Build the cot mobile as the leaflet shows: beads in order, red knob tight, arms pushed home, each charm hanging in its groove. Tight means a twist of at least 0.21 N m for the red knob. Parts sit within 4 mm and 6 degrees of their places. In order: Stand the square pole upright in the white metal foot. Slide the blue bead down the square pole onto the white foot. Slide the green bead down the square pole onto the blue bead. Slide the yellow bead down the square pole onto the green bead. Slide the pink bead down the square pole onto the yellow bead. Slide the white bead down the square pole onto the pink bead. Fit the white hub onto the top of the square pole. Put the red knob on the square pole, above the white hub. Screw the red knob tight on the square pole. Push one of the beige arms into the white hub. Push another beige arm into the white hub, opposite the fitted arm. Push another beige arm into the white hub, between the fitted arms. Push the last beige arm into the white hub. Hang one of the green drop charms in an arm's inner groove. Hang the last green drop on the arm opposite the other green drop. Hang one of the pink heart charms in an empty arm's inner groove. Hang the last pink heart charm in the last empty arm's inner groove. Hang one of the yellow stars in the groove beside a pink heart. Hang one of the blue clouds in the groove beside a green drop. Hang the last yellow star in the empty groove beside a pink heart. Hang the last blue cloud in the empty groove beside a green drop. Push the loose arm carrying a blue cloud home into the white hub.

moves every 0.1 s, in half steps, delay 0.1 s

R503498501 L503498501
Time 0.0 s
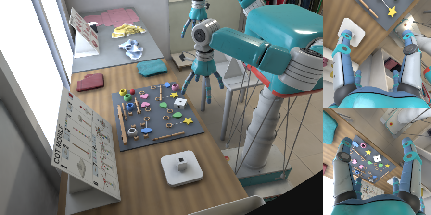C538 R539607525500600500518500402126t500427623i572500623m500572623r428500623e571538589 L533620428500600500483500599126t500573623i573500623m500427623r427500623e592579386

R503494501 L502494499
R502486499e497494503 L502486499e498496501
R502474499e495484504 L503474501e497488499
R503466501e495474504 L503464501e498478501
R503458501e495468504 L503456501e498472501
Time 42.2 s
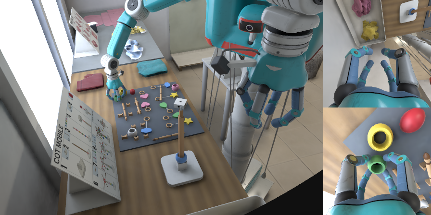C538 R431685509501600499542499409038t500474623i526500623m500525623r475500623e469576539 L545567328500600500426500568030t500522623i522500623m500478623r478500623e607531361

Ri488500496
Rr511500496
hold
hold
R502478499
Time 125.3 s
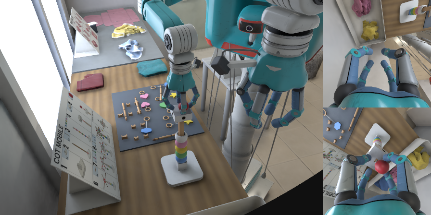C538 R513611392500600500514500401040t500474623i527500623m500527623r474500623e491548461 L545567328500600500426500568030t500522623i522500623m500478623r478500623e607530361

R501496502
Rt500504500i496500500m500496500r505500500
Rt500512500i488500500m500488500r512500500
Rt500511500
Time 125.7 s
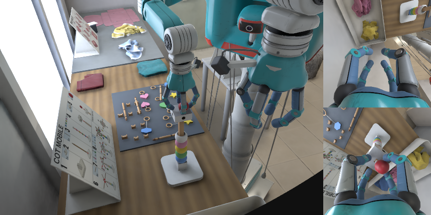C538 R513611392500600500514500401039t500474623i526500623m500526623r474500623e491548461 L545567328500600500426500568030t500522623i522500623m500478623r478500623e607530361

Rt500501499i497500498m500497498r504500498
Rt500501497i493500495m500493495r506500495
Rt500507497i488500495m500489495r512500495
Rt500508498i490500497m500491497r509500497
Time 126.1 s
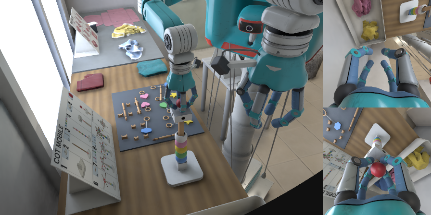C538 R513611392500600500514500401023t500481622i518500622m500518622r484500622e491548461 L545567328500600500426500568030t500522623i522500623m500478623r478500623e607530361

hold
Ri498500500m500498500
R501498502t500495503i506500504m500507504r494500504
R501500502500502500500t500500501i500500501m500500501r500500501
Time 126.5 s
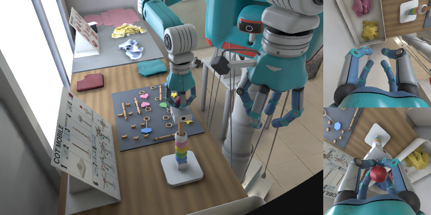C538 R513611392500600500514500401007t500489620i509500619m500510619r492500619e491548461 L545567328500600500426500568030t500522623i522500623m500478623r478500623e607530361

R503500501500520500500t500505497i492500496m500492496r508500496
R503498501500542500500t500500501i501500501m500501501r499500501
R503496501500570500500t500501500i498500500m500498500r501500500
R501496502498596501500t500501500i498500500m500498500r501500500
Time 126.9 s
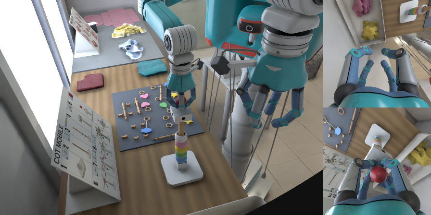C538 R513611392500600500498500400005t500490620i507500619m500509619r494500619e491548461 L545567328500600500426500568030t500522623i522500623m500478623r478500623e607530361

R501498502498608501500t500502499i498500499m500498499r501500499
R501498502500610500500t500500501i501500500m500500501r499500500
R503496501500610500500t500498501i503500501m500502501r497500501
R503496501500608500500i504500502r496500502
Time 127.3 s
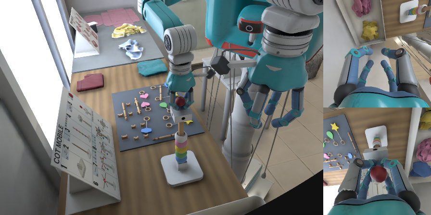C538 R513611392500600500428500430006t500490621i508500620m500510620r492500620e491548461 L545567328500600500426500568030t500522623i522500623m500478623r478500623e607530361

R501498502500610500500t500498501m500502501r496500502
R501498502500610500500i503500501m500502501
R503496501498610501500m500502501r498500501
R503496501498610501500t500499500
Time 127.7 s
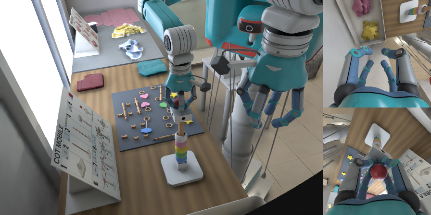C538 R513611392501600500400500506011t500487623i511500622m500512622r488500622e491547461 L545567328500600500426500568030t500522623i522500623m500478623r478500623e607530361

R501496502500610500500
R501498502500610500500r499500500
R501498504501610502500i501500500m500501500
R503496503500610500500
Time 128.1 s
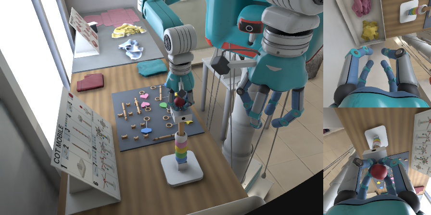C538 R513611392500600500437500578013t500487623i513500622m500513622r488500622e491547461 L545567328500600500426500568030t500522623i522500623m500478623r478500623e607530361

R503496501500610500500
R501496502500610500500
R501496502498610501500
R501498502499610503500
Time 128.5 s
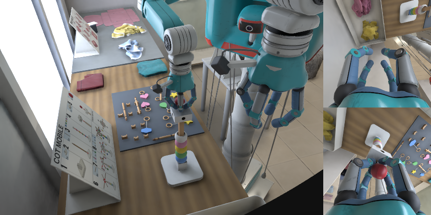C538 R513611392501600500516500599014t500486623i514500622m500514622r487500622e492546461 L545567328500600500426500568030t500522623i522500623m500478623r478500623e607530361

R501498502500608500500e504490494
R503496501500610500500i499500500m500499500
R503496501500610500500
R503498501500610500500
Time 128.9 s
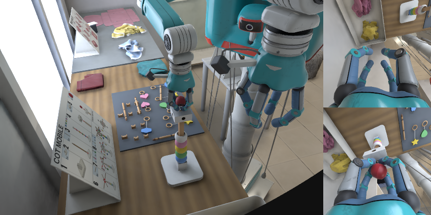C538 R513611392500600500584500555014t500486623i514500622m500514622r487500622e492543461 L545567328500600500426500568030t500522623i522500623m500478623r478500623e607530361

R501496502500610500500
R501496502500610500500
R501498502498610501500i501500500m500501500
R501498502498606501500
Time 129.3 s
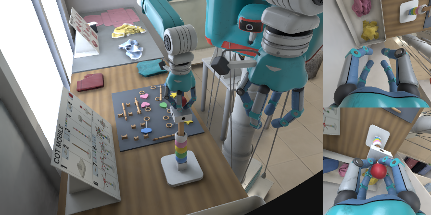C538 R513611392500600500597500475014t500486623i513500622m500513623r487500622e492542460 L545567328500600500426500568030t500522623i522500623m500478623r478500623e607530361

R503496501500584500500
R503496501500556500500
R501496502500528500500
R501496502i499500500m500499500
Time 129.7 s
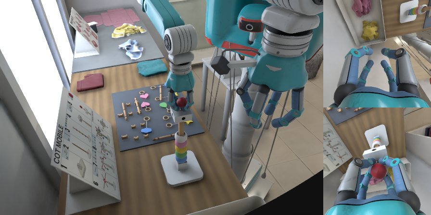C538 R513611392500600500563500423014t500486623i514500622m500514623r487500622e492541460 L545567328500600500426500568030t500522623i522500623m500478623r478500623e607530361

hold
hold
hold
R501480504
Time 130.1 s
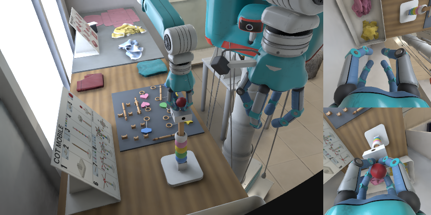C538 R513611392500600500560500420014t500486623i513500622m500514623r487500622e492541460 L545567328500600500426500568030t500522623i522500623m500478623r478500623e607530361

R499464509500496500500
R492460526500482500500
R485470549500468500500i501500500
R475482570500454500500
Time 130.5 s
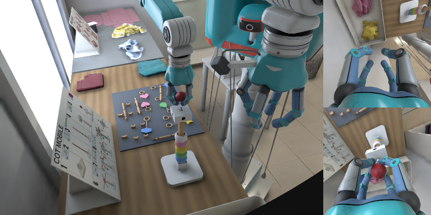C538 R512606394500600500565500424014t500486623i513500622m500514623r487500622e490537463 L545567328500600500426500568030t500522623i522500623m500478623r478500623e607530361

R471494582500444500500
R470510584502438499500m500501500
R471524582502434499500
R474538572500434500500
